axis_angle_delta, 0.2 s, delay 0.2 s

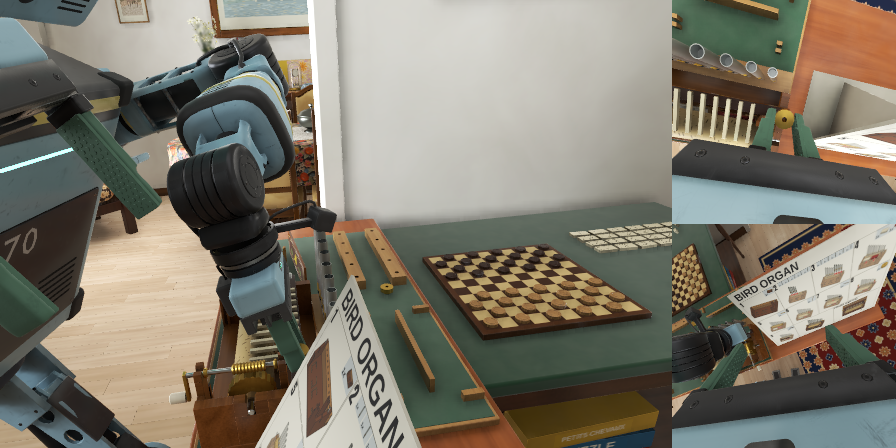R 402 -294 364, 49 11 -87, 3 -99 -11, 110. L 470 -104 145, 27 6 -96, 20 -98 0, 24. Base. Camera 561 -511 453, -8 93 -36, 100 7 -5

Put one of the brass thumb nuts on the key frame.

right position: 0.0 0.0 0.1; rotation: 0.22 -0.97 0.12 0.1
left position: -0.1 -0.1 -1.5; rotation: 0.13 0.03 0.99 0.3; gripper: 0.0
base: 0.0 0.0 0.0
